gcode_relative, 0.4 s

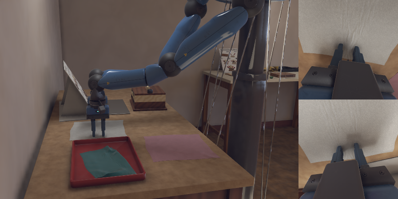R 587 -208 13, 0 0 -100, 99 -12 0, 32. L 608 -29 13, 0 0 -100, -99 12 0, 30. Base. Camera 745 1163 460, -29 -93 -24, -96 29 1

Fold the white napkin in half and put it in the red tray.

T1 G91 G1 X-0.8 Y0.1 Z0.0 A0.0 B0.0 C0.0 S27.5
T2 G91 G1 X-0.3 Y0.0 Z-1.0 A0.0 B0.0 C0.0 S24.8
